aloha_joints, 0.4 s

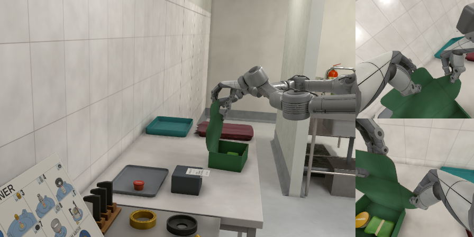R joints 44 73 -45 107 62 -48 74, 711 -349 186, 10 49 -86, 97 -26 -3, 0, tips 17 42 133, 18 55 135, 6 55 133, -12 52 131. L joints 85 8 -68 77 28 -65 69, 727 -257 286, 34 -16 -93, -84 40 -37, 32, tips 15 -27 134, 25 -75 135, 6 -75 135, -11 -75 132. Torso joints 757. Base. Camera 848 1550 626, 5 -97 -23, -100 -6 4
[1.488, 0.143, -1.192, 1.349, 0.491, -1.143, 1.213, 0.31, 0.015, -0.027, 0.134, 0.025, -0.075, 0.135, 0.006, -0.075, 0.135, -0.011, -0.075, 0.132, 0.776, 1.280, -0.794, 1.862, 1.083, -0.838, 1.283, 0.00, 0.017, 0.042, 0.133, 0.018, 0.055, 0.135, 0.006, 0.055, 0.133, -0.012, 0.052, 0.131, 0.757, 0.000, 0.000, 0.000]

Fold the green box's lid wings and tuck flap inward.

[1.417, 0.182, -1.200, 1.553, 0.415, -1.268, 1.283, 0.31, 0.014, -0.027, 0.134, 0.025, -0.075, 0.135, 0.006, -0.075, 0.135, -0.011, -0.075, 0.132, 0.776, 1.280, -0.794, 1.861, 1.084, -0.839, 1.283, 0.00, 0.019, 0.067, 0.122, 0.020, 0.038, 0.127, 0.006, 0.051, 0.131, -0.011, 0.049, 0.130, 0.757, 0.000, 0.000, 0.000]
